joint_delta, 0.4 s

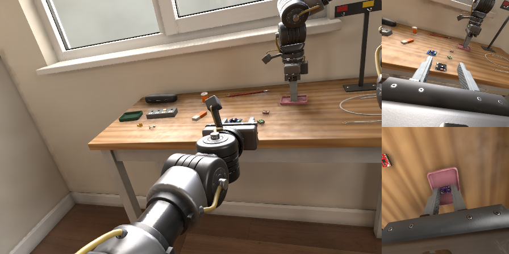R joints 18 123 -35 109 -67 25 102, 260 -654 23, 0 0 -100, -7 -100 0, 26. L joints 88 -8 -96 96 -4 -13 -91, 395 -334 92, -1 -99 -17, -100 1 0, 56. Torso joints 457. Camera 276 243 386, 35 -83 -43, -93 -29 -20

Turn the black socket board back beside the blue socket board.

R498522526502487524502530 L500501500501500500500500
